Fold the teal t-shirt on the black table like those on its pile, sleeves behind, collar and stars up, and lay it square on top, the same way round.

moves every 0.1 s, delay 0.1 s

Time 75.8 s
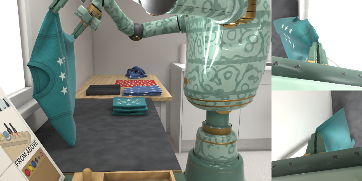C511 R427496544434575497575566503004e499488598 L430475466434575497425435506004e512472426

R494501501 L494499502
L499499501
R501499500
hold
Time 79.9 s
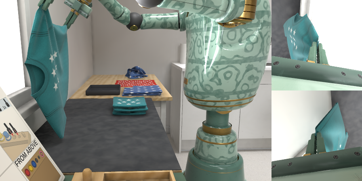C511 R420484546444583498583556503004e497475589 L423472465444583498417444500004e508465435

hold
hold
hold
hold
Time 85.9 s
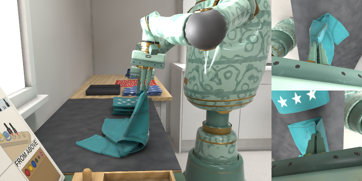C511 R502563547486599500599514504004e522521617 L505541469486599500402486517004e538493401

L500500500
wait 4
R495494500500499501500 L496495499500500501500
R490487499500499502500 L491491498500499502500
R486482499500499502500 L488488498500499502500
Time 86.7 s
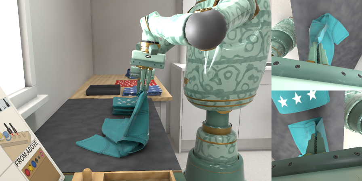C511 R501562547485599500599515505004e521519617 L504540469485599500403485517004e537492401

R484481499500499503500 L486487498500498502500
R482479499500499503500 L485486498500498503500
R481477499500499503500 L484485498500498504500
R479475498500499504500 L483483497500498504500
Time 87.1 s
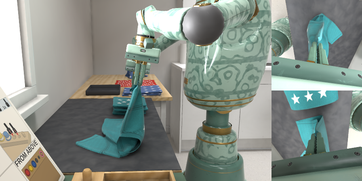C511 R494553547481598499598519506004e516513616 L498535468481598499403482514004e536489402

R478474497500499504500e488487494 L482482497500498504500
R476473497500499504500 L480480496500498504500
R475472498501499505500 L479479496501498505500
R474470497500499505500 L478478496501498505500
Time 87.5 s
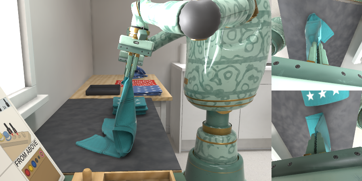C511 R484543545476597499597524507004e511507614 L490527466475597499404476511004e534486402

R473469496500498505500 L478478496500498505500
R471468496499498506500 L477477496499498505500
R470468496499498506500e492489491 L476475495499497505500
R470467495498498506500 L476473494499497505500
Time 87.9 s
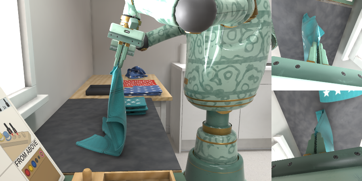C511 R472530544468595498594532509004e506500611 L480518465469595498405469509004e531482404

R469465494498498506500 L476472494498497506500
R467464494498498506500 L475471493497497506500
R467464493498498506500 L475470493498497506500
R467464493497498507500 L475470493498497506500
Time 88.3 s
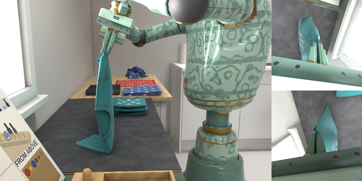C511 R459515541462592495592539511004e502494605 L470506462462592494408462506004e527476407

R467465493497498507500e493491482 L475471493498497507500e490493509
R468468493497497507500 L475473494497497507500
R469471493498497506500 L476475494498497506500
R470473494498498506500 L476476494498498506500
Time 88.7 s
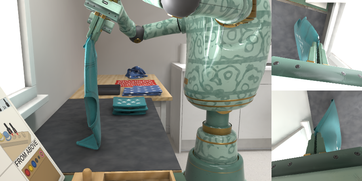C511 R445502538455589490588546513004e500489597 L459495459455589489411455504004e523473411

R472476494498499506500 L477478494499498505500
R473479494499499506500 L479481494500498505500
R474479494500499505500 L479482495500498505500
R476481494500499504500 L480483495500498505500
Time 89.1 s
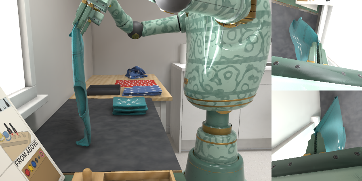C511 R433492536449585487584552514004e498483590 L450486457450585487414449502004e520471414

R477482495500499504500 L481483496500499504500
R478484495500499505500 L482485496500499504500
R479485496500499505500 L483486496500498504500
R481487496499499504500 L484488496500498504500
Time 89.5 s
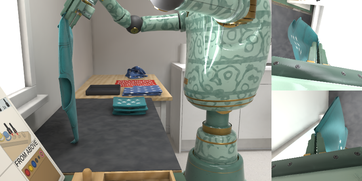C511 R423485534445583487581556515004e497477584 L442480455446583486416445500004e517469418

R482488496499499504500 L485489497500499504500
R484490496500499504500 L487490497500499503500
R485491496 L488491497500499503500
R487493497500500503500 L489492497500499503500
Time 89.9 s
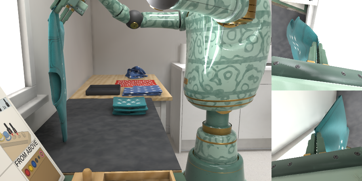C511 R416481532442580485579560516004e497471578 L435475453443581485419442498004e515468422

R489494497500500503500 L491494498500499503500
R494496499 L495496499
hold
hold
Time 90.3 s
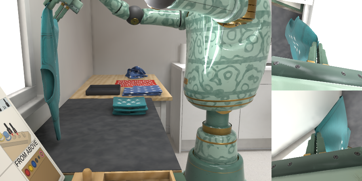C511 R412479531440579485577561516004e497469576 L432474452441579485420440498004e514468423

L501499500
hold
hold
hold
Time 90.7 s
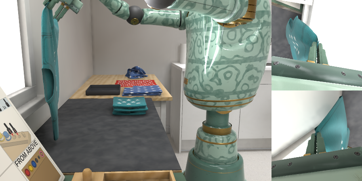C511 R412479531440579485577561516004e497469576 L432473452441579485420440498004e514468423

hold
hold
hold
hold
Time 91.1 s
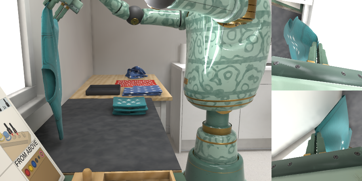C511 R412479531440579485577561516004e497469576 L432473452441579485420440498004e514468423

hold
hold
hold
hold
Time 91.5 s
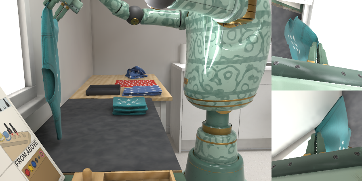C511 R412479531440579485577561516004e497469576 L432473452441579485420440498004e514468423

hold
hold
hold
hold
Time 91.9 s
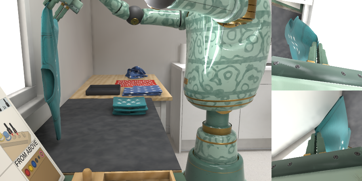C511 R412479531440579485577561516004e497469576 L432473452441579485420440498004e514468423

hold
hold
R508503501 L508502501
R516506502500499499500 L516506502500500500500
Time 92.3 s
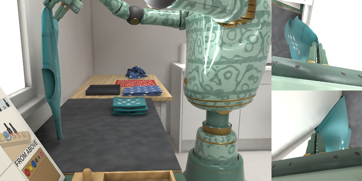C511 R412479531440579485577561516004e497470577 L432474452441579485420440498004e514468422

R521509503 L522509503500500499500
R523509503500500498500 L523509503501500498500
R523511503500500498500 L523510503501500498500
R523512502500500498500 L523512503501500498500
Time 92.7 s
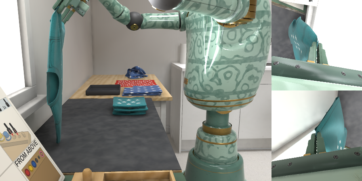C511 R422483532442580485578560516004e497478584 L442478454442580485419441497004e518470416

R522514501500500498500 L523514502501500498500
R521515501501500497500 L521515501501500497500
R519517500 L518516500
R517518500501500497500 L516517500501500498500
